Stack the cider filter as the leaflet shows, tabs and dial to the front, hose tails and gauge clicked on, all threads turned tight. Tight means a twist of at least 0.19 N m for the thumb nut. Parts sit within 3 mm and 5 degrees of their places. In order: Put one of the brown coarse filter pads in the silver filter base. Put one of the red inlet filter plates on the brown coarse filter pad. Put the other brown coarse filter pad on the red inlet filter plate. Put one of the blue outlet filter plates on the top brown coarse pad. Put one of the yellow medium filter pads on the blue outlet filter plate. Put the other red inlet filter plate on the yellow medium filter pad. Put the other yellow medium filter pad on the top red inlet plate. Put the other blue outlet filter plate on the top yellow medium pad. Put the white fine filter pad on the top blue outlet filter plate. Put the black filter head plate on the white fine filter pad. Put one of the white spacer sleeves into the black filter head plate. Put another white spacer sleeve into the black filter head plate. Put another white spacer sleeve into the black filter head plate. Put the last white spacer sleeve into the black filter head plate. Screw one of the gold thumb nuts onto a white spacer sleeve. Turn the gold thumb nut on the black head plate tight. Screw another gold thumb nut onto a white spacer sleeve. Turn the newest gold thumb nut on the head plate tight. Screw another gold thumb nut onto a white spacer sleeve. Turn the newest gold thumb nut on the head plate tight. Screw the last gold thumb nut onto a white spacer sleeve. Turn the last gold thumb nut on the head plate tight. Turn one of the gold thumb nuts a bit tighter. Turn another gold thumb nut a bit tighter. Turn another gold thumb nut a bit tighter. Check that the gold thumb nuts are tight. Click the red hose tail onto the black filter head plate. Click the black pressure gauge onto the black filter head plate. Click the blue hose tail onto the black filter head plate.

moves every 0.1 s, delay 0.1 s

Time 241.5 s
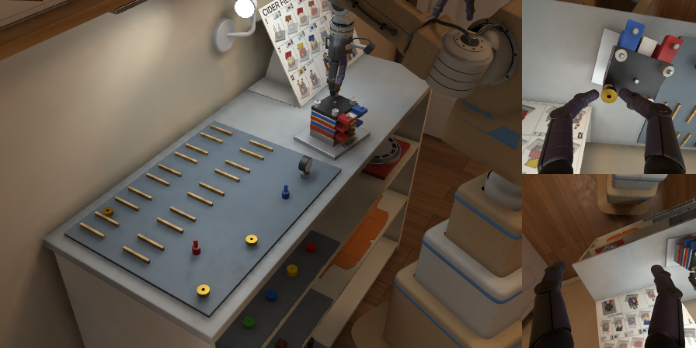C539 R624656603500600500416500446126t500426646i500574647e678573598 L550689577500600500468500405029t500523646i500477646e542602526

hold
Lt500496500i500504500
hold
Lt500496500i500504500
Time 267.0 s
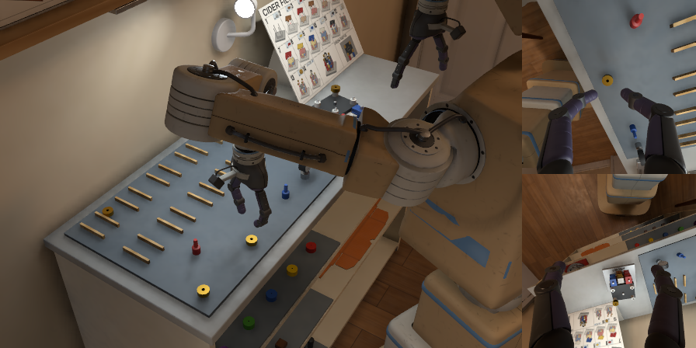C539 R589656532500600500416500446126t500426646i500574647e643573527 L495701463500600500436500577034t500526646i500475646e481606418

L504530499
L503529499
L502524499
L502515499
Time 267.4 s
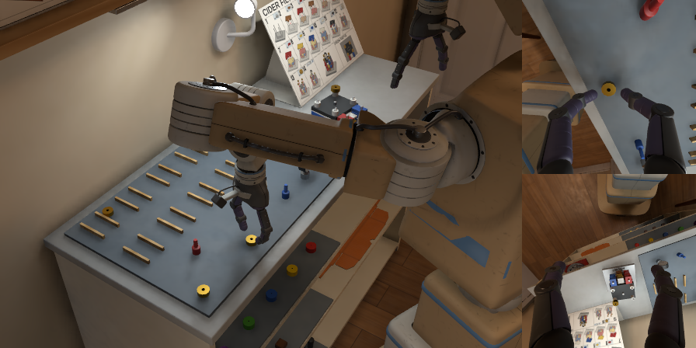C539 R589656532500600500416500446126t500426646i500574647e643573527 L496713463500600499436501577034t500526646i500475646e481613420

L502509499
hold
hold
hold
Lt500496500i500504500
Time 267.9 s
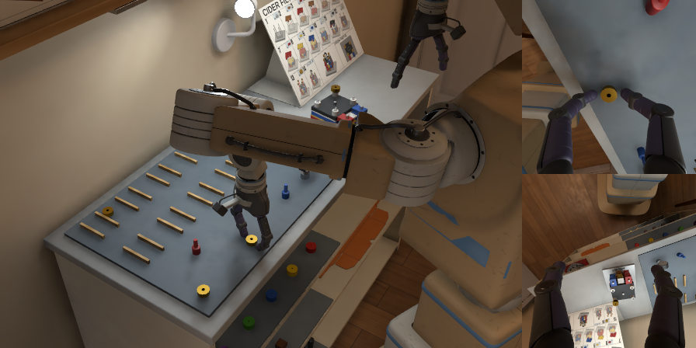C539 R589656532500600500416500446126t500426646i500574647e643573527 L496717463500600500436500577034t500526646i500475646e481616421

hold
Lt500496500
Lt500496500i500504500
Lt500496500
Lt500496500i500504500
